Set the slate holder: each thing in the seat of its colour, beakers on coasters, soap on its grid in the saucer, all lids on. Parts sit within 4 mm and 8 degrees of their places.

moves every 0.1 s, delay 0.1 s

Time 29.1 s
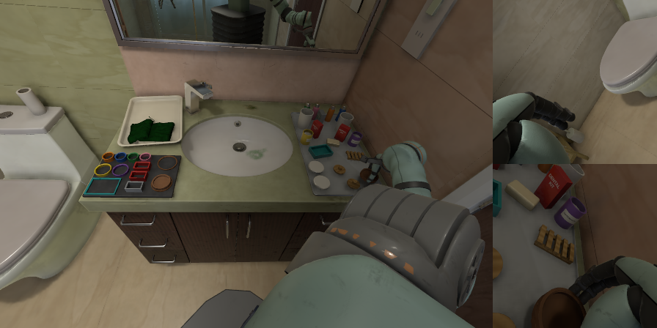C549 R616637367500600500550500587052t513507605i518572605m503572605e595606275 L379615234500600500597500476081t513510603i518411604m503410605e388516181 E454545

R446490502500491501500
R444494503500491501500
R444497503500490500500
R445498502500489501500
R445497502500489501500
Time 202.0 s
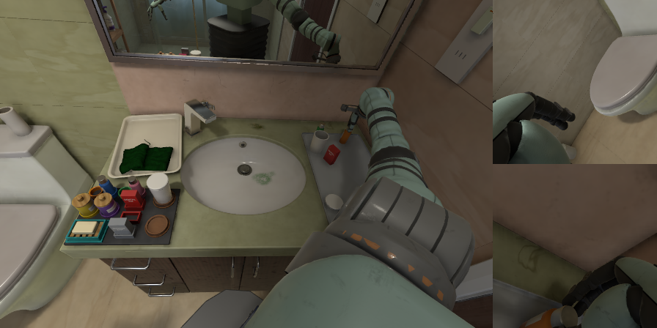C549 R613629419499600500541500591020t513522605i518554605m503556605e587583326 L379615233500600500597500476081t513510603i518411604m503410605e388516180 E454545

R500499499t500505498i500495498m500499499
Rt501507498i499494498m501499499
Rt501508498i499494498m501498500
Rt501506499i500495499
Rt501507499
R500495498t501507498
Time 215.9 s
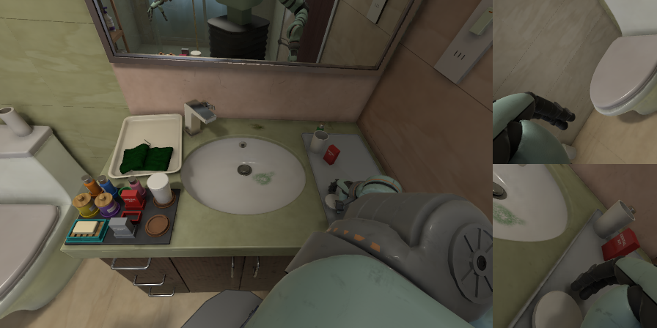C549 R582644343500600500502500600068t513499605i518579605m503580605e608587252 L379616234500600500597500476081t513510603i518411604m503410605e388516181 E454545

R501502499t500504500i500499500m500499500
Rt500506500i500497500m500498500
R500499500t500501500i500498500m500498500
R500499500t500504500i500496500m500495500
Rt500504500i500495500m500495500
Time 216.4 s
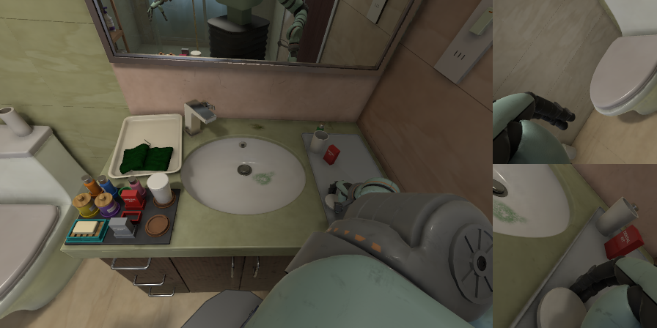C549 R582645343500600500502500600056t513505605i518574605m503575605e607589251 L379616234500600500597500476081t513510603i518411604m503410605e388516181 E454545

Rt500499500i500501500m500495500
Rt500503500i500498500m500499500
Rt500508500i500496500
Rt501511500i500494500m500499500
R500497500
R500486500t500510500i500493500m500496500
R500474503500501500500m500496499
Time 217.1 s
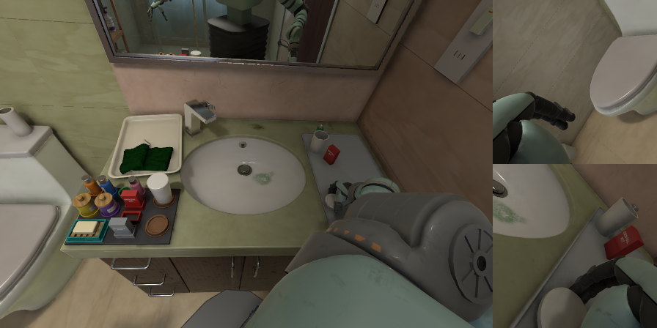C549 R582644343500600500502500600052t513507605i518572605m503572605e607588251 L379616234500600500597500476081t513510603i518411604m503410605e388516181 E454545

R501465511500502500500
R500462521
R499468533500502500500
R499475543500503500500
R499483550
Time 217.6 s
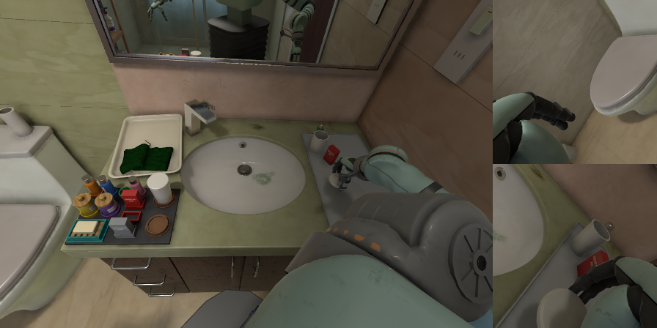C549 R582627355500600500505500600052t512507605i518572606m503572605e613581263 L379616234500600500597500476081t513510603i518411604m503410605e388516181 E454545

R499487550501502500500
R500478536501503500500
R500468524501503500500
R499475528501503500500
R499487539500503500500
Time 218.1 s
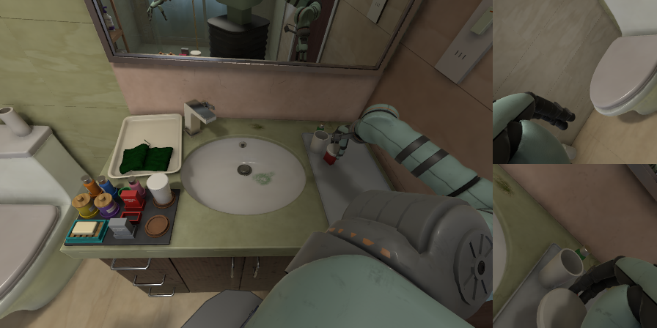C549 R581616376500600500510500599052t512507605i518572606m503572605e614576285 L379615234500600500597500476081t513510603i518411604m503410605e388516180 E454545

R500497546500503500500
R500503549
R499508544501502499500
R499512535
R500514521
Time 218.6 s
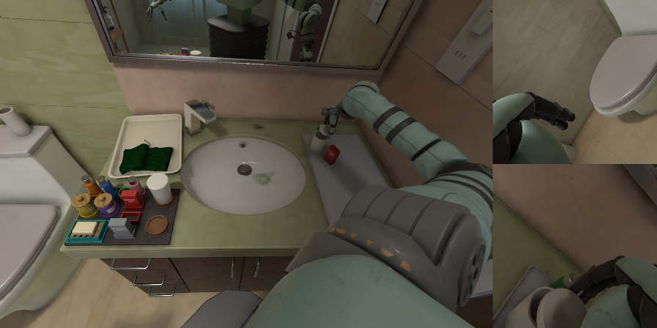C549 R581617400500600499515501599052t512507605i518572606m503572605e606574307 L379615233500600500597500476081t513510603i518411604m503410605e388516180 E454545

R500516509
R500510502
Rt501510499i499494500
R500500499
R500499499
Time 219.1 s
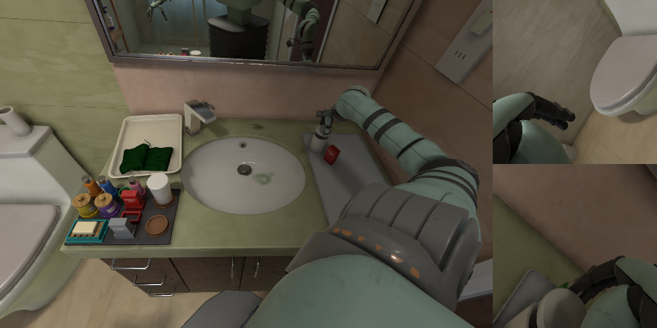C549 R581622405500600500515500599052t513507605i518572606m503572605e602577312 L379615234500600500597500476081t513510603i518411604m503410605e388516180 E454545

hold
R500500498
R499503498501501499500
R499504498
R500504499
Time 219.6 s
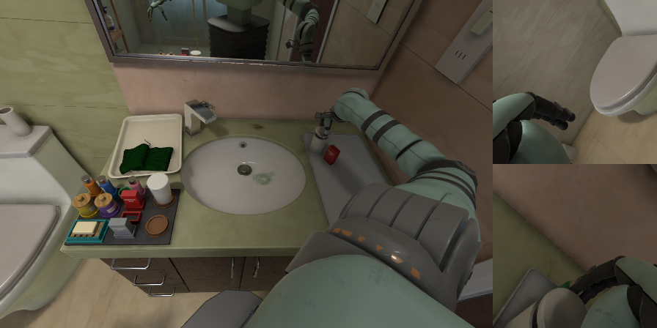C549 R581624405501600500516499599052t513507604i517572606m503572605e602577312 L379615234500600500597500476081t513510603i518411604m503410605e388516180 E454545

R500503499
R500503498
R500503498
R500504499
R500503499
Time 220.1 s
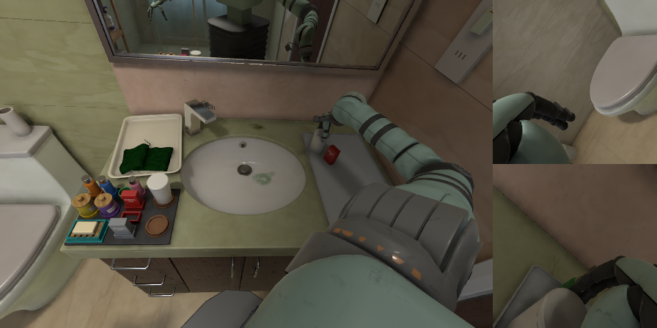C549 R581627405501600500516499599052t513507604i517572606m503572605e602579312 L379615234500600500597500476081t513510603i518411604m503410605e388516180 E454545

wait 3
Rt500506500i500496500m501498500
R501500499t500501500i500499500m500499500
R501499499t500499500i500501500m500501500
Rt500499500i500502500m500502500
R501502499500500501500t500498500i500502500m500503500
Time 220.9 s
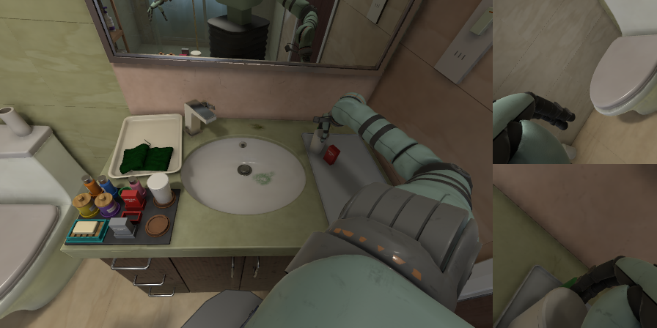C549 R581627405501600500516499599054t513506604i518573605m503572605e601579312 L379616234500600500597500476081t513510603i518411604m503410605e388516181 E454545

R500504499t500498500i500503500m500503500
R500505499500500501500t500494500i500505500m500505500
R500505498t500504500i500498500m500497500
R500503498t500506500i500495500m500495500
Rt500506500i500490500
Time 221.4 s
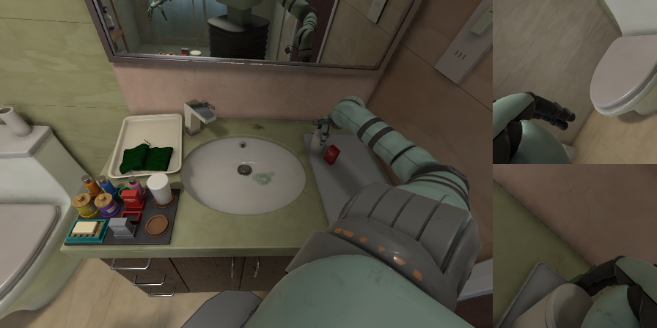C549 R581630405500600500516500599062t513502604i518577606m503576605e601581311 L379615234500600500597500476081t513510603i518411604m503410605e388516180 E454545

R500499499t500505500i500496500m500495500
Rt500501500i500501500m500499500
Rt500505500i500499500
R500499499t500509500i500496500m500499500
Rt501512500i500493500m500497500
hold
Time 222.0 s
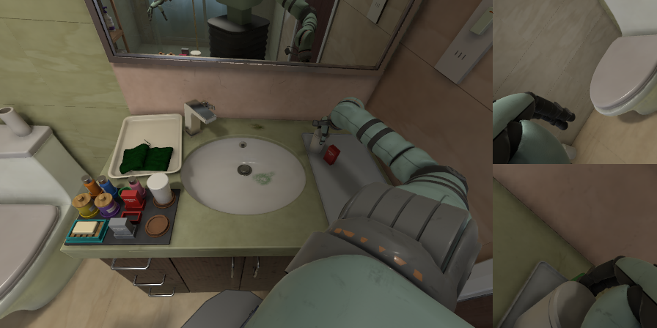C549 R580631405500600500516500599050t513509604i518571606m503571605e601581312 L379615234500600500597500476081t513510603i518411604m503410605e388516180 E454545

Rt501510499i500492499m500495499
hold
R500497498500499500500
R497486496500497500500t500511499m501496500
R493475494500495500500
R482475487500490500500
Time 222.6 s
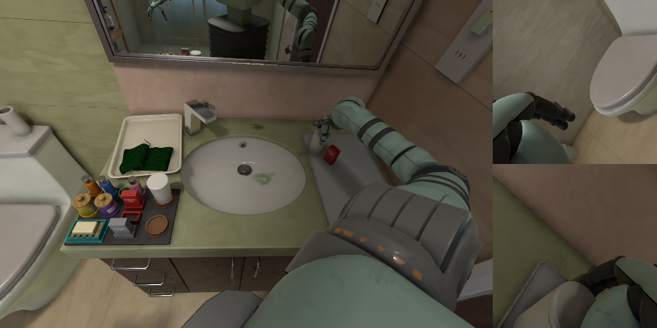C549 R580629404500600500514500599048t513509605i518570605m503570605e601580311 L379615233500600500597500476081t513510603i518411604m503410605e388516180 E454545

R470480479500485500500
R465486475500482500500
R464491475500481500500
R463495475500481501500e502504494
R462496474500482501500
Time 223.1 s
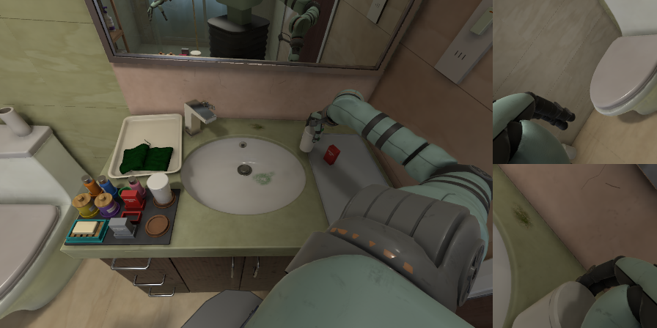C549 R565620395501600500486500599048t513509605i518570605m504570605e606576308 L379615234500600500597500476081t513510603i518411604m503410605e388516180 E454545

R462496474499482500500
R461496473499481500500
R460495473500481501500
R459495472500481501500
R457495470500482501500t502511499i499493500
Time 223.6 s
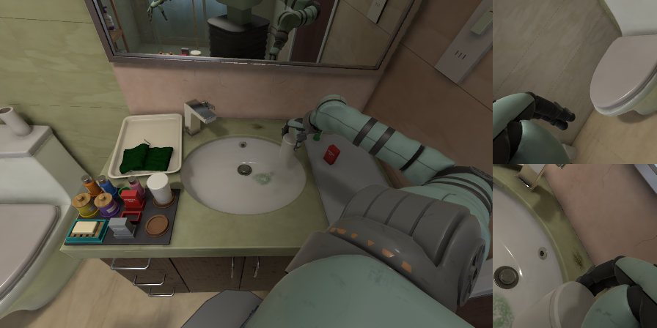C549 R544619381501600500453500588048t513509605i518570605m504570605e606576307 L379615234500600500597500476081t513510603i518411604m503410605e388516180 E454545

R454495469499482501500
R454494469499483500500e489500517
R454494469500484500500
R453494469500485501500
R454494469500487501500
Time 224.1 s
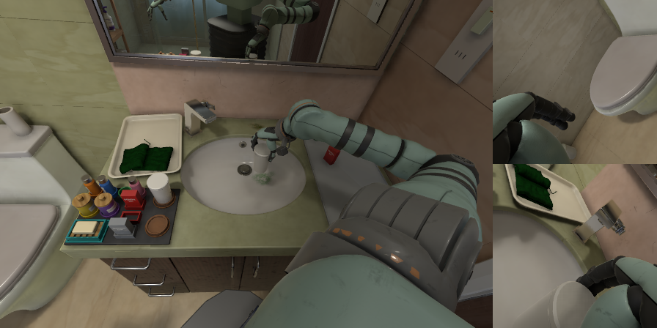C549 R519617364501600500427500569048t514509605i518571605m504570605e601575314 L379615233500600500597500476081t513510603i518411604m503410605e388516180 E454545

R454494468499489501500e475506525
R454494468499490501500e470511525
R453494469500492501500e465514525
R453494469500494501500t499511499e459517524
R453494469500495501500e453520522
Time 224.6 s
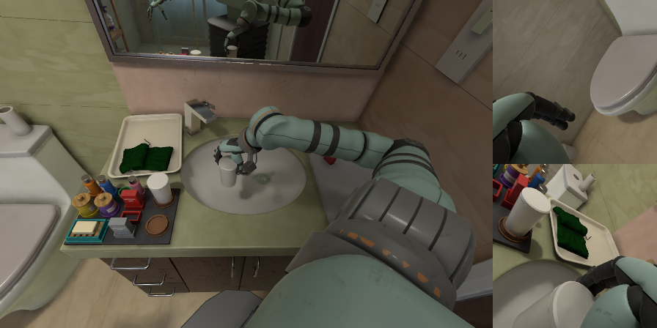C549 R494615348501600500415500553048t514509605i518571605m504570605e587579328 L379615233500600500597500476081t513510603i518411604m503410605e388516180 E454545

R453494469e448521519
R454495469e445521514
R455497469e442521509
R455500469e442521503
R457503470500501500500
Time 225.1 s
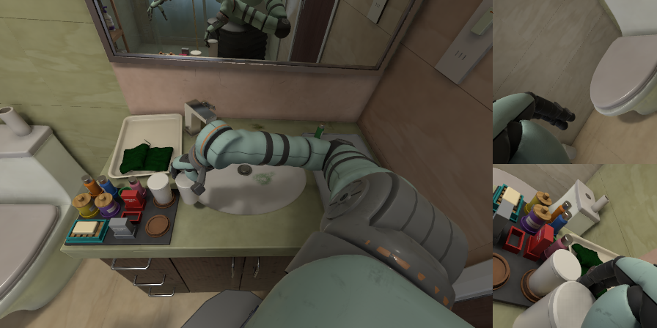C549 R468614331500600500413500549048t513509605i518571605m504570605e558590337 L379615233500600500597500476081t513510603i518411604m503410605e389516180 E454545

R462507473500502500500
R469511478500502501500
R480514485499502501500
R491516493
R498510497
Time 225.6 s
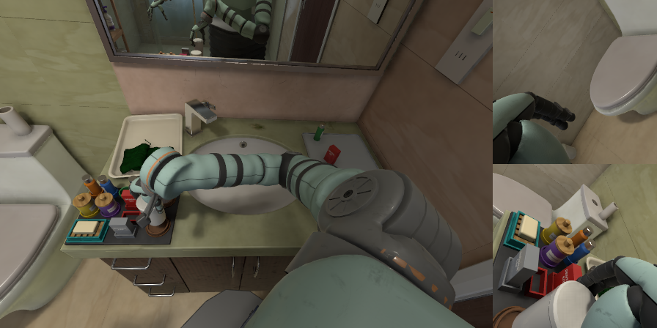C549 R450620319501600500415501552048t513509605i518571605m504570605e535599333 L379615233500600500597500476081t513510603i518411604m503410605e389516180 E454545

hold
hold
hold
R501499500
R502501500501500500500
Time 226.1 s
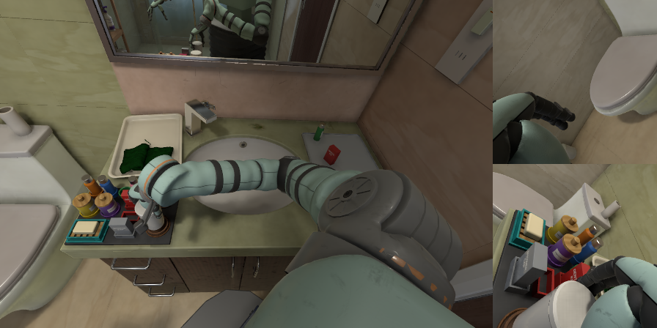C549 R448623318500600500415500552048t513509605i518571605m504570605e535600332 L379615233500600500597500476081t513510603i518411604m503410605e389516180 E454545

R502503500502500500500
R502503500502500500500
R501503499
R501502499
R501502500
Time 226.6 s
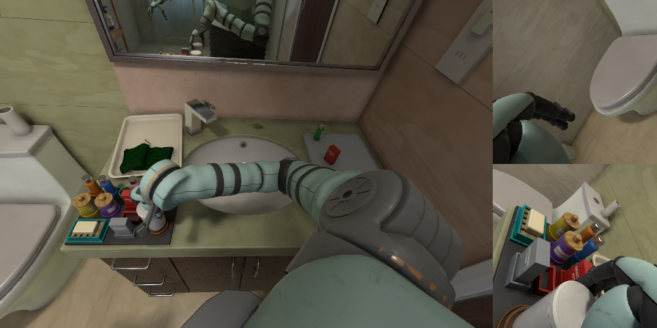C549 R449625318500600502415499552048t513509605i518571605m504570605e536601331 L379615233500600500597500476081t513510603i518411604m503410605e389516180 E454545

R501503500
R501503500
R501502499
hold
hold
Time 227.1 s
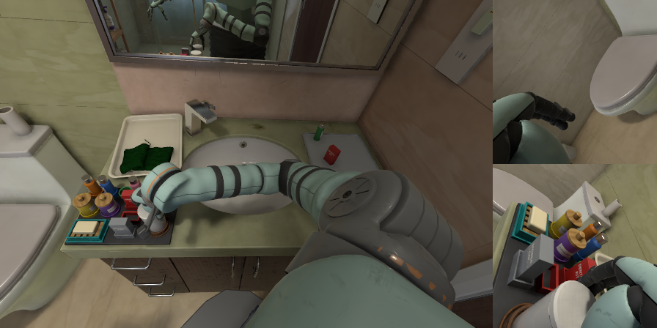C549 R449627318500600502415499552048t513510605i518571605m504570605e536602331 L379615233500600500597500476081t513510603i518411604m503410605e389516180 E454545

hold
R501499500t501506500i500496500m500498500
Rt500501500i500499500m500499500
Rt500499500i500501500m500501500
R501498500t500499500i500502500m500502500
Rt500498500i500502500m500503500
R501496499t500497500i500503500m500503500
R501488499t500492500i500507500m500507500
R502480500t500493500i500505500
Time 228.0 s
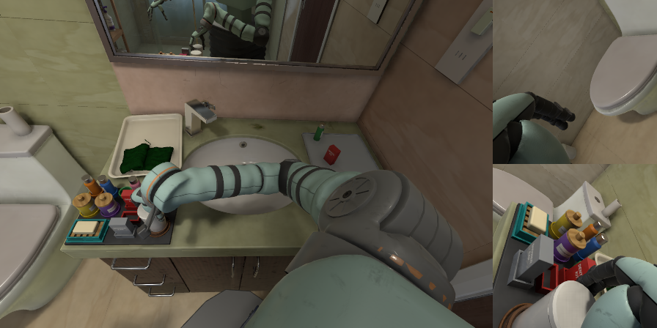C549 R449626318501600502415500552054t513507605i518573605m504573605e536602331 L379615233500600500597500476081t513510603i518411604m503410605e389516180 E454545

R505472504500501500500m500504500
R509468509t500503500i500498500m500496500
R520474520500502500500i500496500
R531482531500504500500i500496500m500495500
R537489536500505500500t500504500i500496500m500496500
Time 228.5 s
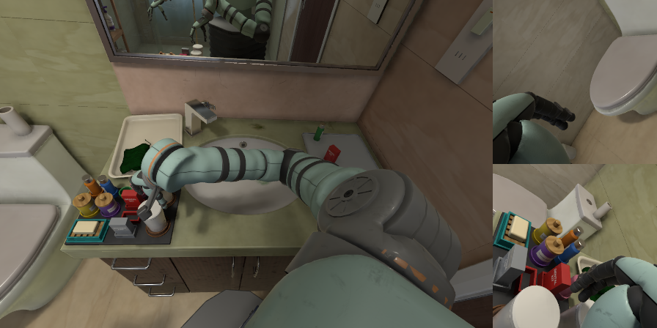C549 R453613323500600502416499554060t513503605i518576605m504575605e538596336 L379616233500600500597500476081t513510603i518411604m503410605e389516180 E454545

R539493536500505500500t500499500i500501500m500499500
R540497536500505500500t500504500i500497500m500498500e547487498
R540499535500505500500t500501500i500498500e547488494
R541501533500505499500i500499500e546486491
R542502531500505499500t500506500i500497500m500497500e544485488
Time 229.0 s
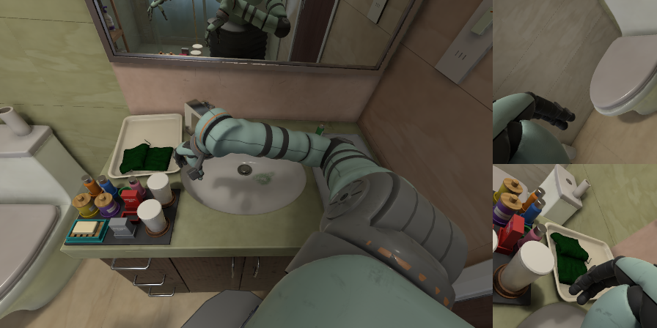C549 R474610343500600501421499561053t513506605i518572605m504571605e564587337 L379615233500600500597500476081t513510603i518411604m503410605e388516180 E454545

R543502530500505500500t500501500i500499500m500499500e542485485
R544502530501506500500t500505500i500496500m500498500e539486483
R545502529501506500500t500498500i500501500m500501500e535488481
R546502527500506499500i500501500e532490479
R546502525500506499500t500498500i500501500e528493478
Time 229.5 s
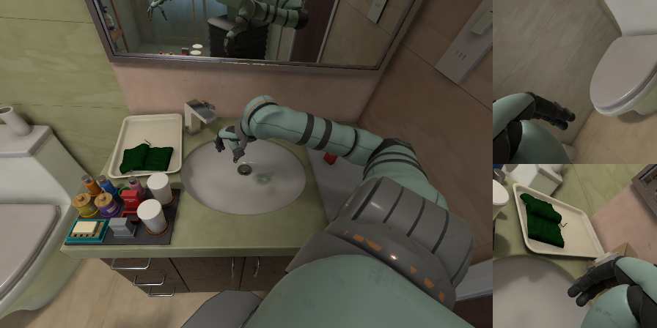C549 R498612360500600501427499569047t513510605i518570606m504570605e587579328 L379615233500600500597500476081t513510603i518411604m503410605e388516180 E454545

R547502524500506500500e525495477
R548502522500506500500e522498477
R548502521501506499500e518500478
R549503519500506499500e516501478
R549502518500506499500e514501479
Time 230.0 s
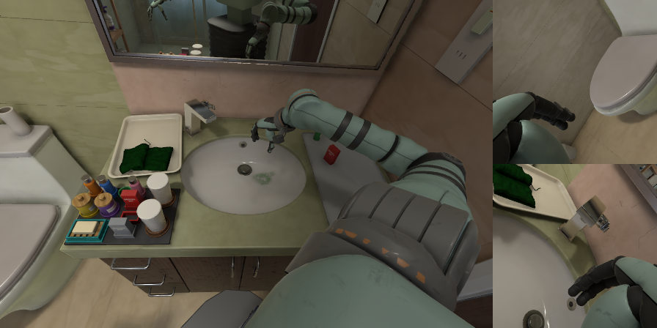C549 R524614373500600501435499576050t513508605i518571606m504571605e600577315 L379615233500600500597500476081t513510603i518411604m503410605e388516180 E454545

R550503517500506500500
R550503515500505500500
R550502513500505499500
R551502512500506499500
R552502511500506499500
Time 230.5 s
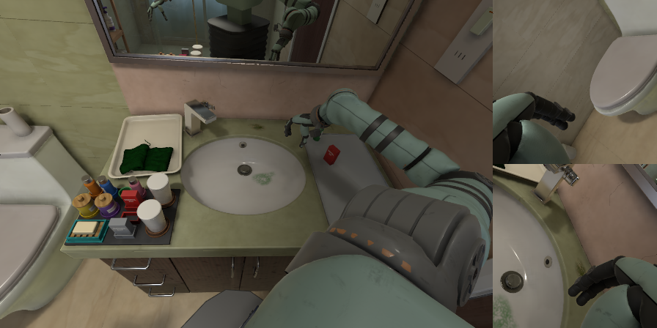C549 R551616383500600500443500582050t513508605i518571606m504571605e607577304 L379616234500600500597500476081t513510603i518411604m503410605e388516180 E454545

R551502509500505500500e504504489
R551503508500505500500e502506491
R550505507500504499500
R543509505500504499500
R535513503
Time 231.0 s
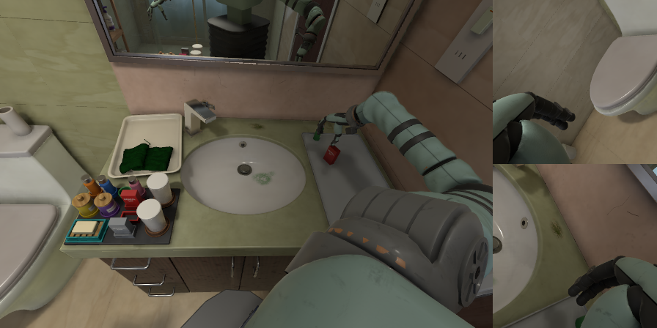C549 R580618389499600500451500587050t513508605i518571606m504571605e609578299 L379615234500600500597500476081t513510603i518411604m503410605e388516180 E454545

R522516501500502500500
R510516500
R503509499
hold
hold
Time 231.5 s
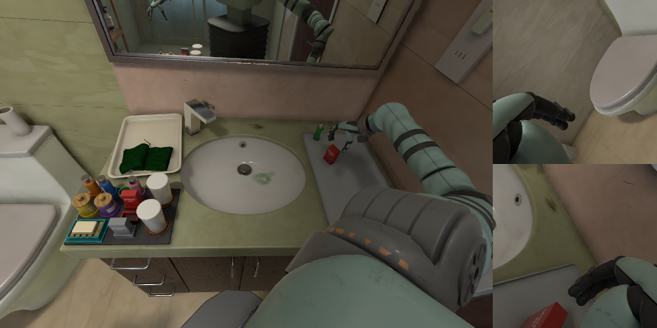C549 R590626390499600500454500589050t513508605i518571606m504571605e607582298 L379615234500600500597500476081t513510603i518411604m503410605e388516180 E454545

hold
hold
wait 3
R499504498
R499510498
R500511499
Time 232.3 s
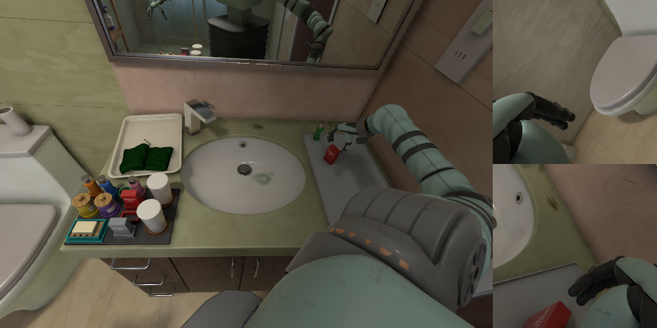C549 R590627390499600500454500589050t513508605i518571606m504571605e607583298 L379615234500600500597500476081t513510603i518411604m503410605e388516180 E454545

R500509499t500502500i500498500m500497500
R500505499t500507500i500492500m500491500
R500501499t500511500i500489500m500489500
Rt500504500i500498500m500499500
Rt500499500i500498500m500499500
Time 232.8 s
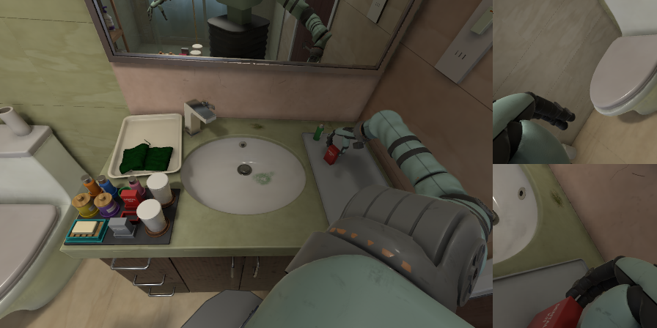C549 R590632390500600500454500589037t513514605i518563606m504563606e606585298 L379615234500600500597500476081t513510603i518411604m503410605e388516180 E454545

R500499499t500503499i500497499m500498499
Rt500507499i500493499m500495499
Ri500495499
Rt500507499i500495499
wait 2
R500484498
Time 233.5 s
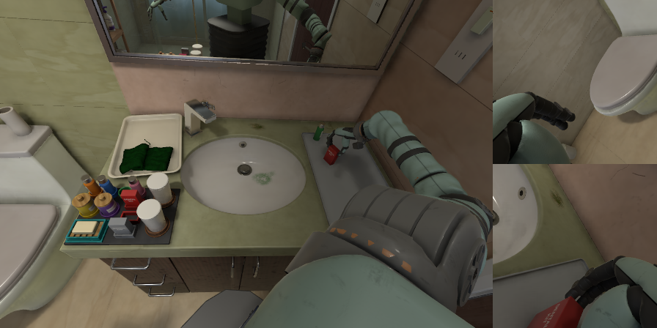C549 R590632390500600500454500589036t513514604i518562605m504562605e606585298 L379615234500600500597500476081t513510603i518411604m503410605e388516180 E454545

R499469498501499500500
R494459497500496500500
R488454496500494500500
R478454494500493500500
R468458492500492500500
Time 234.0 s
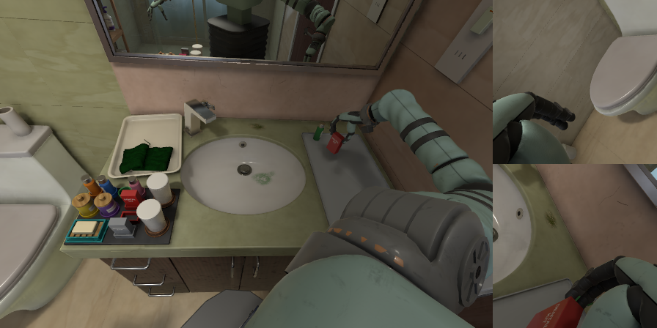C549 R586613389500600500448500586036t513513604i518562605m504562605e610577298 L379615234500600500597500476081t513510603i518411604m503410605e388516180 E454545

R459466489500492500500e502485506
R452475487500492500500
R449485486500491500500
R447493485500491501500
R447496484500491501500
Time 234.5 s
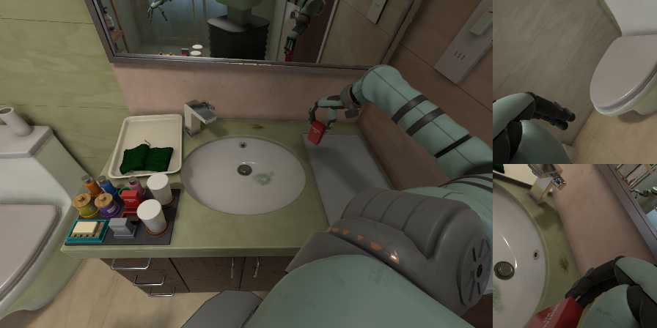C549 R561600383501600501436500576036t513514604i518562605m504562605e611568302 L379616234500600500597500476081t513510603i518411604m503410605e388516181 E454545

R447498484500491501500
R447498483499491501500
R448498482500490501500
R448498481500490501500
R448498481500490501500e483491526
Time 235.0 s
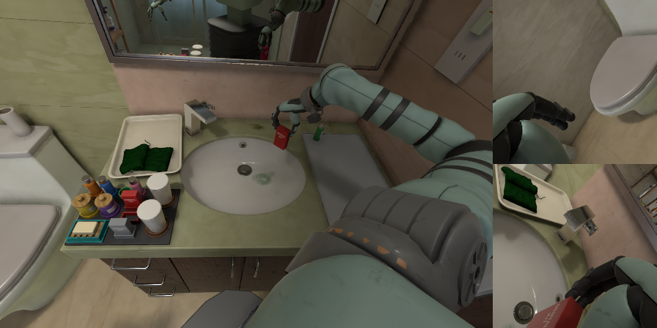C549 R532600374501600500423500564036t513514604i518562605m504562605e607564311 L379616234500600500597500476081t513510603i518411604m503410605e388516181 E454545

R447498480500490501500
R447498479500490501500
R448498478500490501500t501507499
R449498478500490501500e470484529 Le500500501
R450497478500490501500e467500528
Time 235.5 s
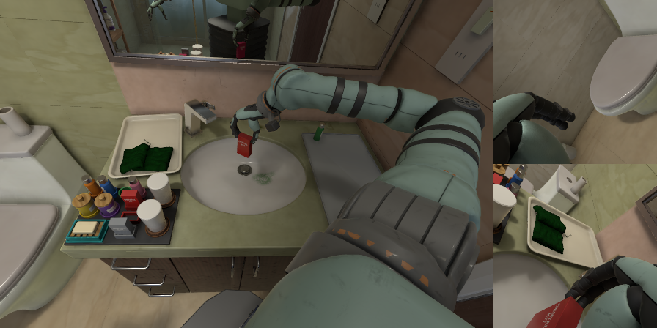C549 R504600363501600500413501549036t513514604i518562605m504562605e595554327 L379615233500600500597500476081t513510603i518411604m503410605e388516180 E454545

R450497477500490501500e464520527
R449498476500491501500
R449498475500490501500
R449497474500490501500
R450497473500490501500
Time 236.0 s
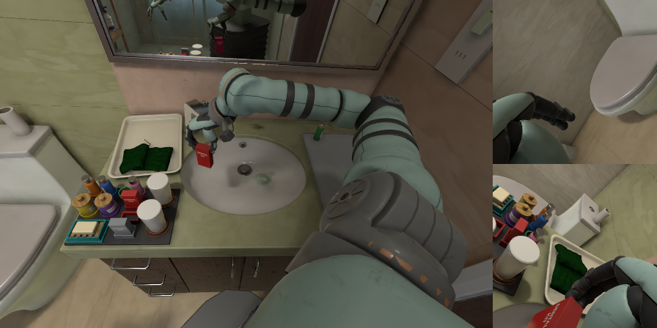C549 R476600350501600500405501532036t513514604i518562605m504562605e574563341 L379615233500600500597500476081t513510603i518411604m503410605e388516180 E454545

R451498472500490501500
R452498472500491501500
R453498472500491501500e446517503
R453498471500491501500e446515499
R454499471500492501500e447511496
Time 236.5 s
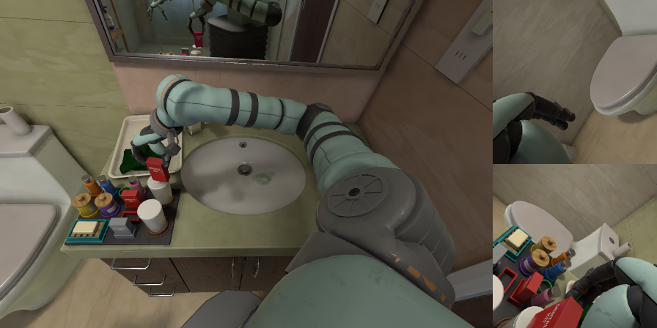C549 R449600335501600500401501514036t513514604i518562605m504562605e545573347 L379615233500600500597500476081t513510603i518411604m503410605e389516180 E454545

R456503471500492501500e451510492
R462516475500492501500e461517487
R471530480500493501500
R485538489500494501500
R497538497500495501500
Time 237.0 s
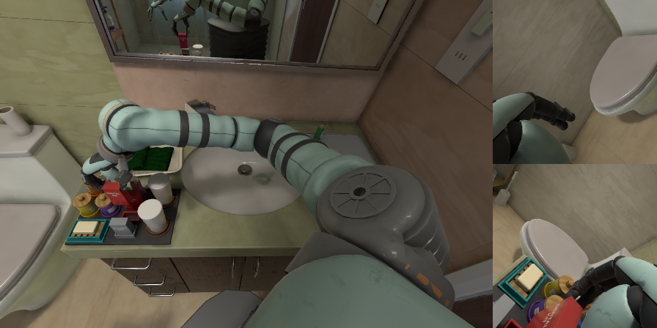C549 R429609322501600501400501500036t513514604i518562605m504562605e522581342 L379616233500600500597500476081t513510603i518411604m503410605e389516180 E454545

R502532501500497501500
R503524501500498501500
R502513500
hold
hold
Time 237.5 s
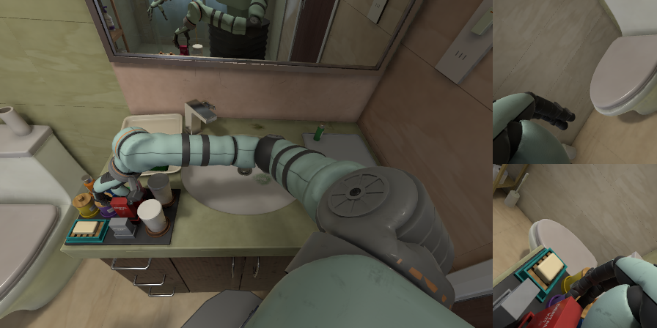C549 R428623322500600501400500495036t513514604i518562605m504562605e523589338 L379615233500600500597500476081t513510603i518411604m503410605e389516180 E454545

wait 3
R502499500
hold
R502499500
hold
hold
R501499500
R501501500
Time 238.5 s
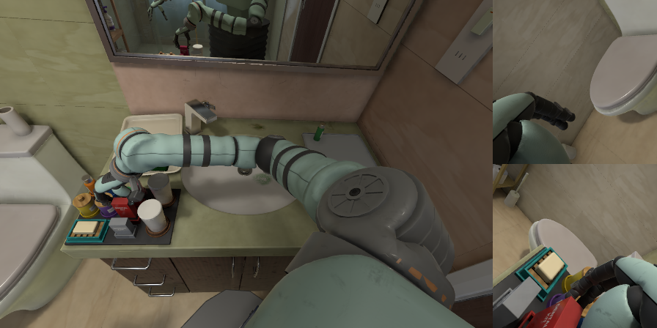C549 R429623322500600500400500495036t513514604i518562605m504562605e524590338 L379615233500600500597500476081t513510603i518411604m503410605e389516180 E454545

R501503499500500499500
R501504499
R500503500
R501503500
R501503500
